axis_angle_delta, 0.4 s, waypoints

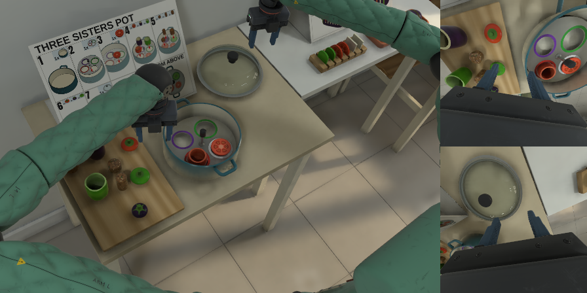R 894 -55 962, 0 0 -100, 2 -100 0, 58. L 647 326 928, 0 0 -100, -15 -99 0, 62. Base. Camera -20 449 1917, 50 -24 -83, -28 -95 10

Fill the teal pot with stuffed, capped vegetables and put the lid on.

right position: 0.0 -0.1 0.0; rotation: 0.93 -0.32 -0.17 0.1
left position: 3.1 9.3 0.0; rotation: 0.05 -0.03 1.00 5.1
base: 0.0 0.0 0.0
